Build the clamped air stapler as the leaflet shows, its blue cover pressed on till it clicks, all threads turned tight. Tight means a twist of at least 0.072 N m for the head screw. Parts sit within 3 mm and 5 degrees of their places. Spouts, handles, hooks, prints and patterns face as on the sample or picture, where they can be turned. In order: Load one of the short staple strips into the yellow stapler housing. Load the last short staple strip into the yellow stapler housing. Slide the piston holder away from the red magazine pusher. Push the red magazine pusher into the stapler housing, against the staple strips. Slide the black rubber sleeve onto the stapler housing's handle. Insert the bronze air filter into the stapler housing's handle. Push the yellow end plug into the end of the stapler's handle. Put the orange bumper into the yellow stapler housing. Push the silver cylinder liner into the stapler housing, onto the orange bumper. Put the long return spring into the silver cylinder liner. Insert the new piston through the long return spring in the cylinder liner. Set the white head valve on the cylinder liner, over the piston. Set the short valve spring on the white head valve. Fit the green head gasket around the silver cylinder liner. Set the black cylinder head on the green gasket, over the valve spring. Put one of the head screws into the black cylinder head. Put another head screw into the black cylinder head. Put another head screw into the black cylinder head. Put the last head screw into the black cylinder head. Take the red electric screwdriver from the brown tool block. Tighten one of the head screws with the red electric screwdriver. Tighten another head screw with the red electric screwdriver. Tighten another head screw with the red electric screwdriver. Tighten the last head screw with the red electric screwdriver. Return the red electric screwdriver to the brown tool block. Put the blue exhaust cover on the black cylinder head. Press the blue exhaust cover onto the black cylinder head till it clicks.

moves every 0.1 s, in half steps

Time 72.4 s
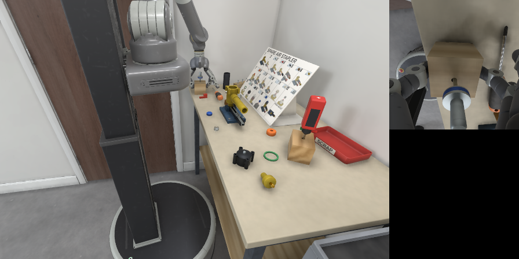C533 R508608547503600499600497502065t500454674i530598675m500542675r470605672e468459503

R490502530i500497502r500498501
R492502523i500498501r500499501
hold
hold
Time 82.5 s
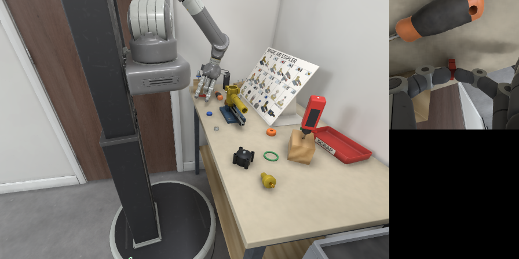C533 R516611525474596495475488404004t500483658i530609670m500510660r470609669e471470510

R501448493500502500500i500504497r500495503
R505438470500512500500
R508432445501520497500r500497502
R513436424501522497500i500503498m500495498r500498501
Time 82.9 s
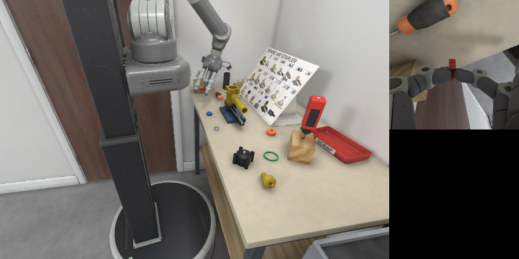C533 R517598519475597498467489406004t500483658i530609670m500510660r470605671e469459503

R515444414499522498500i500503498r500497501e499446460
R517452407498522501500i500502498r500497501e504454462
R516458405500520500500r500498501
R518464400499520498500
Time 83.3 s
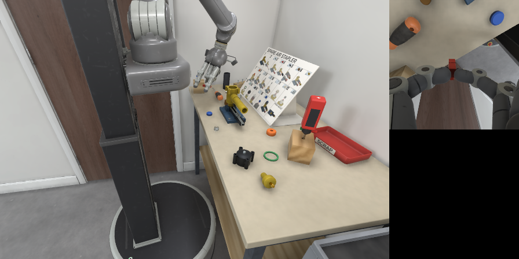C533 R520587500476597503452491413004t500483658i530610668m500510660r470601673e471447493

R522468399497520499500i500495503r500499501
R522474399498520501500i500493504
R522480399498520501500
R526486397499520498500i500495503
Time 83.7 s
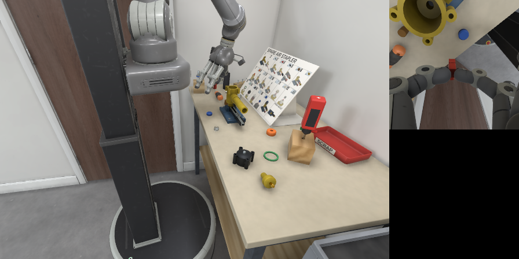C533 R525581477477597507439491422004t500483658i530605671m500510660r470600674e477439485

R528490398499520498500i500495502
R530498398497522499500
R533504399497522499500
R533510399499522498500
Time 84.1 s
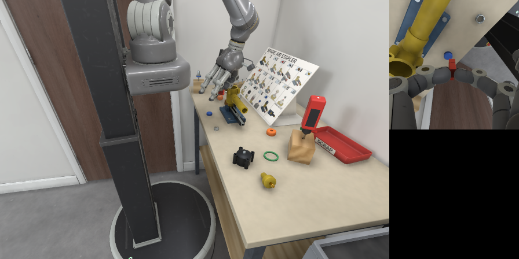C533 R532580455480597510426492433004t500483658i530600674m500510660r470600674e490438479

R534516401499524498500
R534522402499526498500
R538526405500528496500
R541534413502530495500
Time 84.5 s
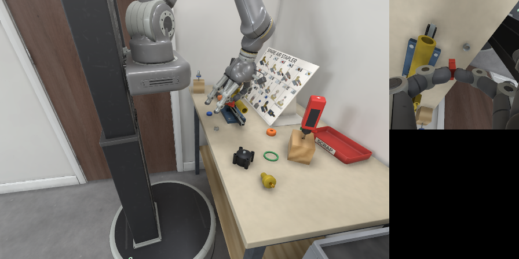C533 R539585433484598515414494449004t500483658i530600673m500510660r470600674e511442473

R544542422502532495500
R549548444502534495500
R548552468504534494500
R537552490504528494500e556552490
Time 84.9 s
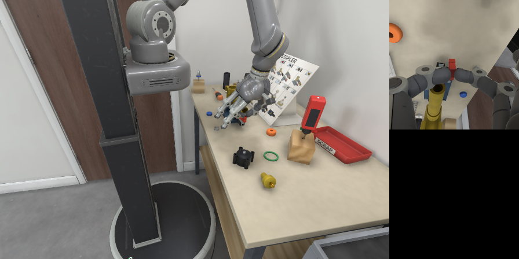C533 R550596421491597522404498472004t500483658i530600673m500510660r470600674e531453466

R524550501502520495500e541548501
R511544506501512497500e529538503
R503534507e519528503
R500518504
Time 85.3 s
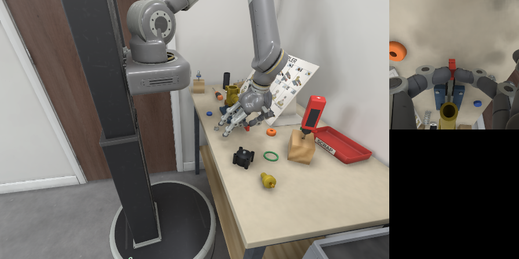C533 R553605421495597524402499481004t500483658i530600673m500510660r470600674e539462466

hold
hold
hold
R500500504
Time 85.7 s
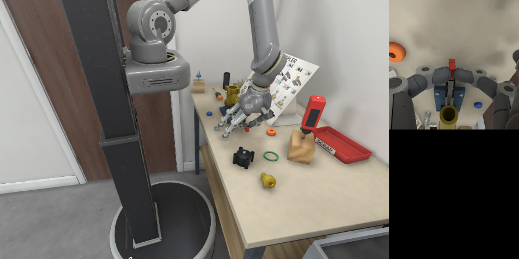C533 R553606422495597524402500481004t500483658i530600673m500510660r470600674e539463466

R499500509501502502500
R498500512
R497500514501502504500
R498500516
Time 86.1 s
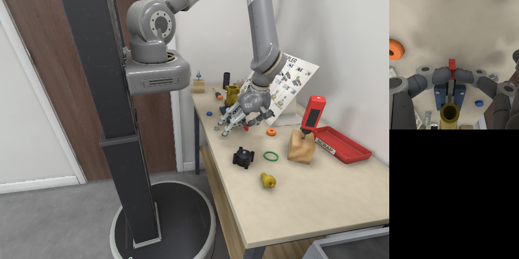C533 R553606424495597524402499483004t500483658i530600673m500510660r470600674e538463467

R497500519
R496500523
R496500527
R495500530
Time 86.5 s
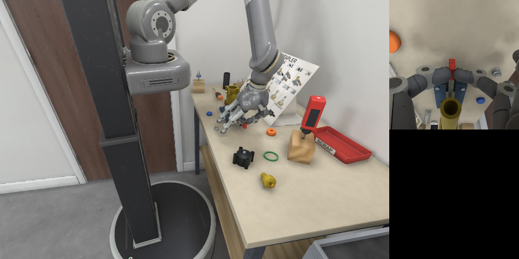C533 R552606429494597525402498483004t500483658i530600673m500510660r470600674e535462470

R495500530
R495500530
R495500526
R497500520
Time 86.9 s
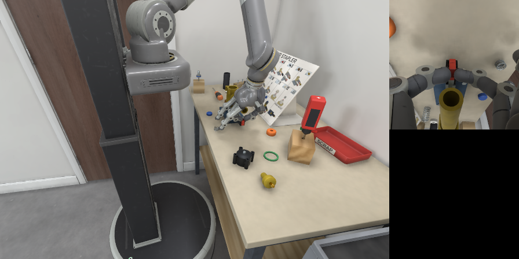C533 R551606435494597524401498483004t500483658i530600673m500510660r470600674e532461474

R499500513
R499500507
hold
hold
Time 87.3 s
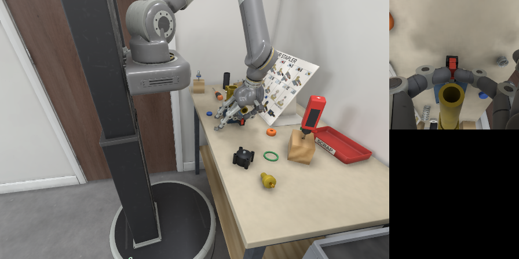C533 R550606437494597524401498483004t500483658i530600673m500510660r470600674e530461475

Rm500497498
Rt500501499m500499499
Rt500499500m500501500
Rt500497500m500502500
Rt500496500m500504500
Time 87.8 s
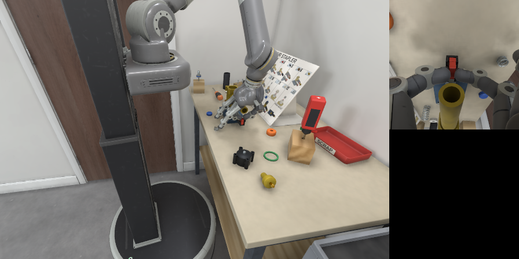C533 R550606437494597525402498483007t500482658i530600673m500511660r470600674e530461475

Rt500497500i500510494m500506500r500510494
Rt500499500i500515491r500516490
Rt500501500i500515491r500518488
Ri500512492r500514490
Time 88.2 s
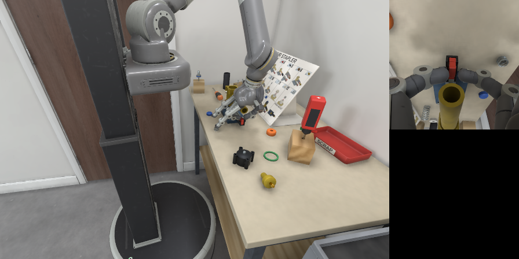C533 R550606437494597525402498483013t500480658i530614665m500516660r470617664e530461475

Ri500510493r500509493
Ri500508493r500506495
Ri500505496
hold
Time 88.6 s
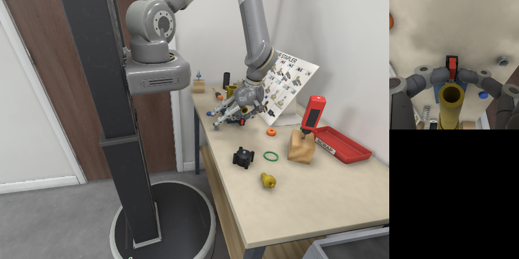C533 R550606437494597525402498483013t500481658i530624658m500517660r470624658e530461475

R501498497i500502499
R504492488
R505484474
R505476464i500501499
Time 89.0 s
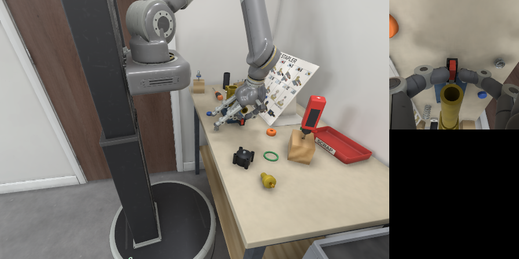C533 R551604434494597524401498483013t500481658i530623658m500517660r470624657e531459473

R505466459t500496500i500502498m500504500
R507444465499498498500t500487501m500513500
R509426479499492496500t500482501m500518501
R509430516496482491500t500485501
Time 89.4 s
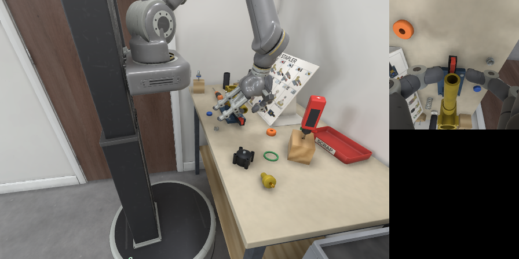C533 R553590427496597524402501479038t500469659i530623659m500530661r470624657e527450468

R510444552494474485500m500508501e410450529
R513456581491472484500e400458540
R514462594491472484500e396464537
R515466597493474483500
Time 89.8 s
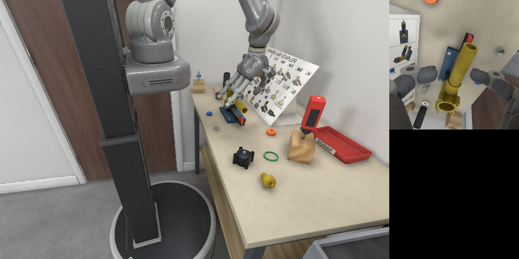C533 R556582442502598518409509461049t500462659i530623659m500535661r470624657e506440475

R516470599494476485500
R515474602494476485500
R515478602493478488500
R515480602493478488500
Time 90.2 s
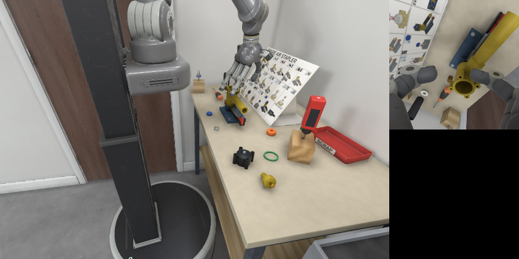C533 R559576464510599514419516444050t500462659i530623659m500535661r470624657e487438481

R515482602495478487500
R515486602495478487500
R517488601492478486500
R515492602492478486500
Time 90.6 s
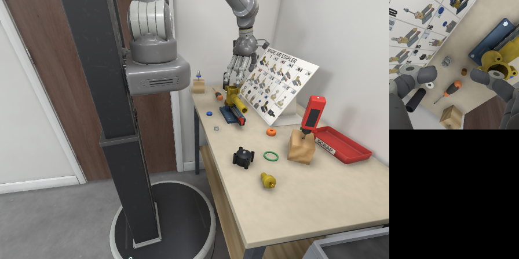C533 R563572490518598510433520429050t500462659i530623659m500535661r470624657e475442488

R515496602494478485500
R517502601494478485500
R517506601494478485500
R517510603493478483500
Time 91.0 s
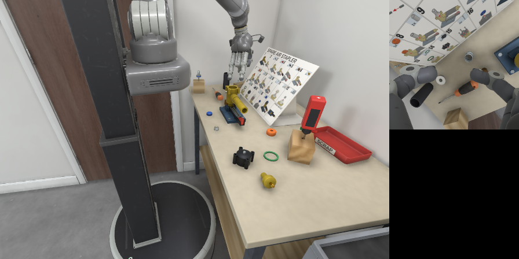C533 R567573512527596509448522417050t500462659i530623659m500535661r470624657e467450496

R516512599493478483500
R514514589494482485500
R513514575495484487500
R509510555496488491500
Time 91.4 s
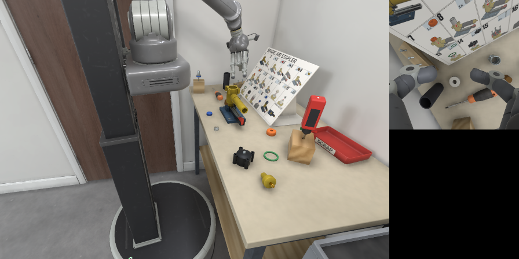C533 R570576531536593508462522410050t500462659i530623659m500535661r470624657e463461504

R505506535500492494500
R502502516500496496500
R501500504
hold
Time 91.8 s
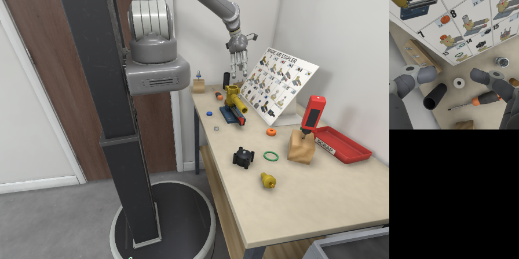C533 R570576534538592508465522409050t500462659i530623659m500535661r470624657e461464506

hold
B499500500
B491500500
B476500500
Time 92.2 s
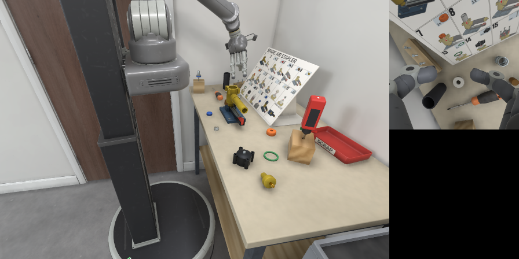C533 R569577534537592508465522409050t500462659i530623659m500535661r470624657e460463505

B461500500
B451500500
B449500500
B454500499
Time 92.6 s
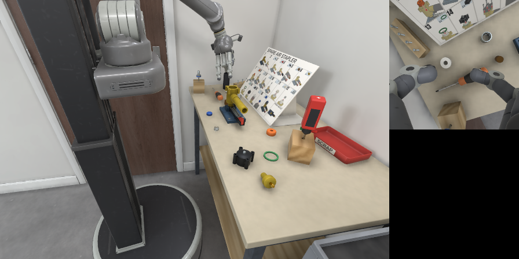C533 R550576528538592508465522409050t500462659i530623659m500535661r470624657e442463500

B466500499
B482500500
hold
hold
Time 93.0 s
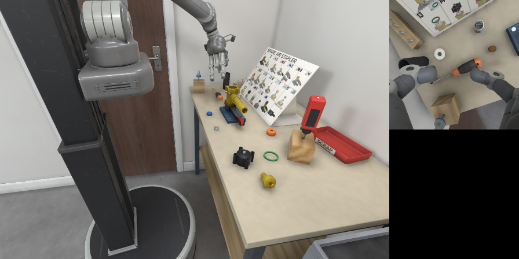C533 R541576526538592508465522409050t500462659i530623659m500535661r470624657e432463497

hold
hold
hold
hold
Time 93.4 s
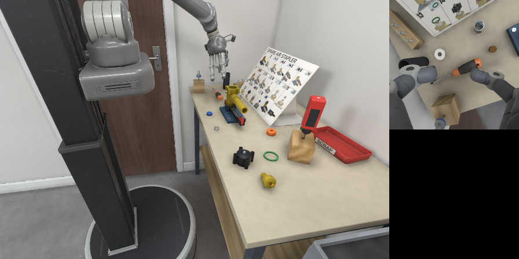C533 R541576526538592508465522409050t500462659i530623659m500535661r470624657e433463497

hold
hold
R503504518497494497500
R507510538493488494500
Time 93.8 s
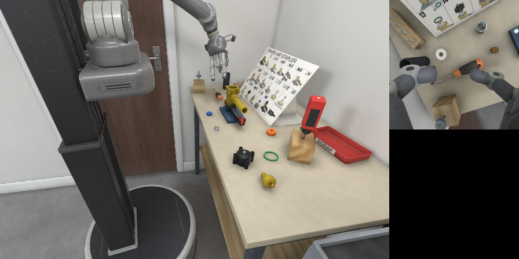C533 R542577528539592508468521408050t500462659i530623659m500535661r470624657e432464498

R509518561489484489500
R511522577486478486500
R512526590481474484500
R514526595481474484500
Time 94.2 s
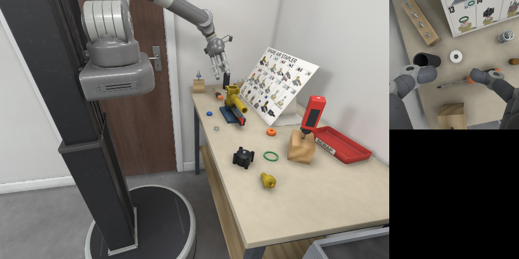C533 R545582546547588503486511402050t500462659i530623659m500535661r470624657e430478505

R514524589483474485500
R513520575484478487500
R509514555489484489500
R507510538493490492500
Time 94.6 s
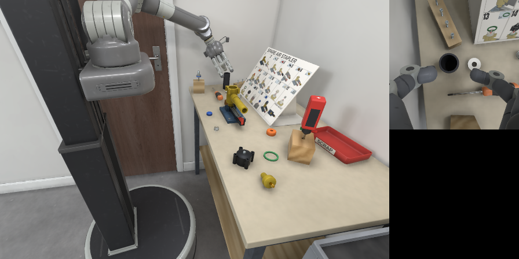C533 R547586560553585501500501400050t500462659i530623659m500535661r470624657e431494509

R505504517
hold
R502498499502498499500
hold
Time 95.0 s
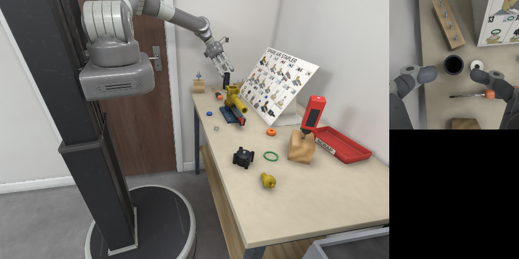C533 R548586562555584501503500400050t500462659i530623659m500535661r470624657e432496510

hold
R506516498
R510534498
R514548499
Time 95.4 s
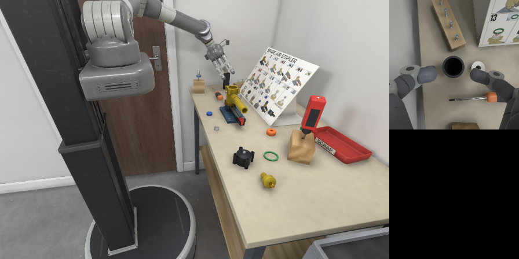C533 R549591562555584501503500400050t500462659i530623659m500535661r470624657e433498510

R514550499501500502500
R513540499
R510530498
R504524500
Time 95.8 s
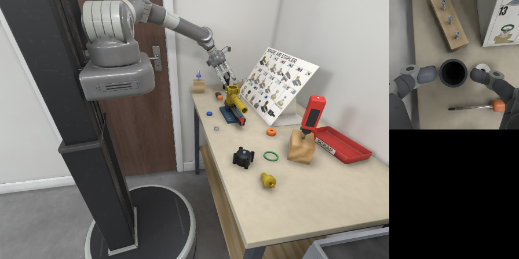C533 R552600562554584501502500400050t500462659i530623659m500535661r470624657e437504511

R504520500
R504512499
hold
hold
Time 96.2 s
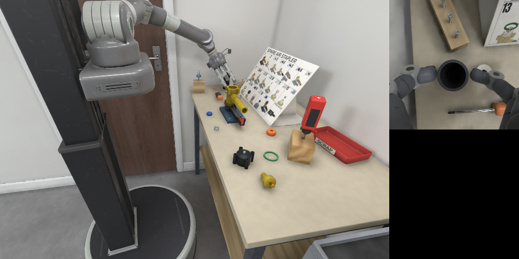C533 R552602562554584501502500400050t500462659i530623659m500535661r470624657e438506511

hold
Rt500505499i500502498m500496499
Rt500506499
Rt500505499m500496499
Rm500494499
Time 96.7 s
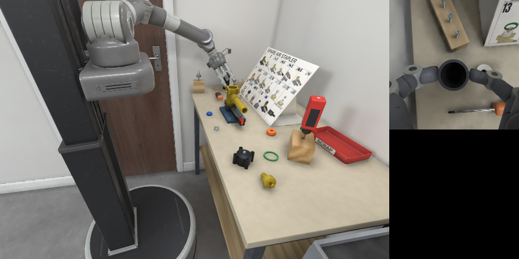C533 R552602562554584502503500400042t500466658i530622660m500532660r470624657e438506511

Rt500507500
Rt500506500m500495500
Rt500505498i500502498m500493497r500499501
Rt500514493i500499500m500475487r500494505
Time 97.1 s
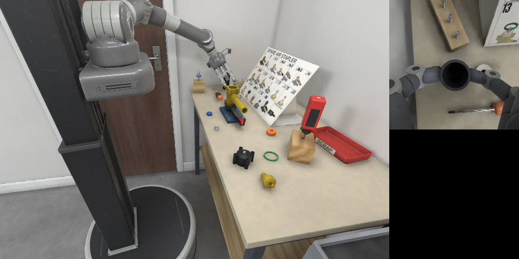C533 R552602562554584502503500400036t500470659i530622660m500529661r470624657e438505511

Rt500523487i500496503m500462475r500493506
Rt500526485i500493505m500460472r500492506
Rt500526485i500494504m500460473r500492506
Ri500496502r500492506
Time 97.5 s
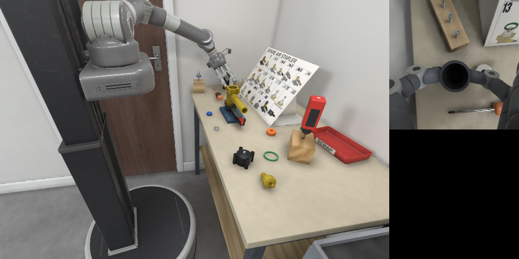C533 R552602562554584502503500400033t500471657i530609669m500528659r470615664e438506511

Rr500492505
Ri500502499r500492505
Rm500459473r500492505
R500498500r500492505
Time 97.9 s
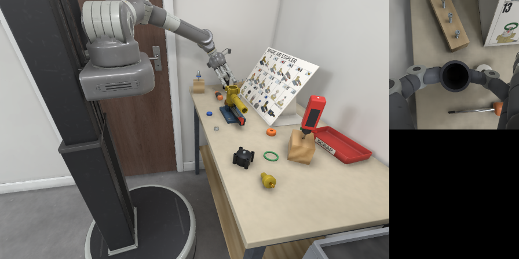C533 R552602562554584502503500400033t500472657i530606672m500528659r470606671e438506511

R500488500r500492504
R500476500
R500460500
R500448496501502502500r500496502
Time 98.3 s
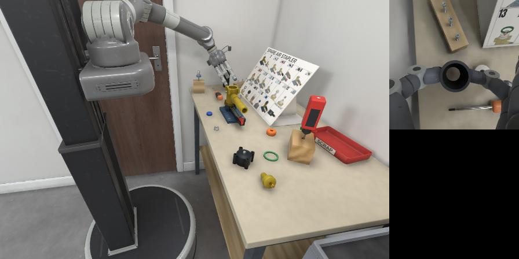C533 R552597562554584502503500400033t500472657i530608670m500528659r470598675e438502511

R501438480509508505500
R502432462517512510500
R502432439521516515500
R503438421524518518500
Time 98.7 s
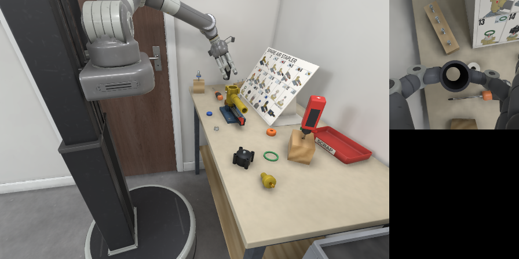C533 R552583555549587507494511401033t500472657i530608670m500528659r470595677e438485507

R505448410524518518500e524392458
R503452404523518519500e530398451
R501458400521518520500e537402442
R502462398519518520500e544408437
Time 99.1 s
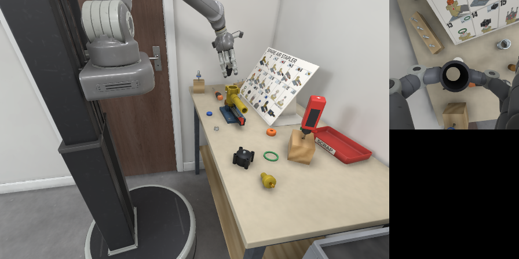C533 R553572534538591518478527406033t500472657i530608670m500528659r470594677e444461496

R505466395518518519500
R504470397518518519500
R503476395519518520500
R505480393519516520500
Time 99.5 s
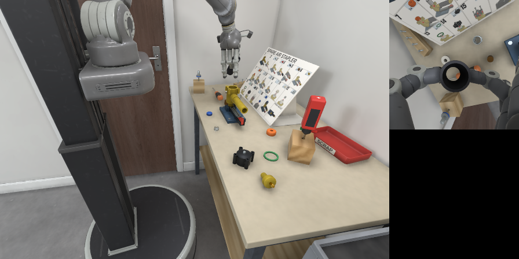C533 R553566512528592527461536415033t500472657i530608670m500528659r470594677e455444480

R506486392519516520500
R505490393519516520500
R505498393519516520500
R504502391519518520500e559492453
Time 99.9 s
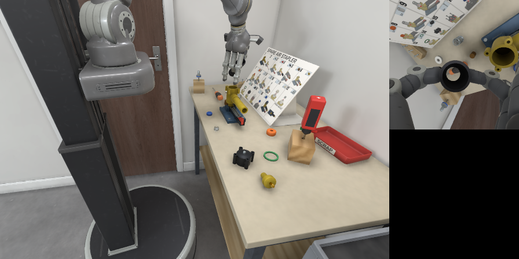C533 R554564488519591538446541427033t500472657i530608670m500528659r470594677e467436466

R506508390520518522500e565502457
R505512393522516522500e575510455
R506516392522516522500
R506518392520516524500
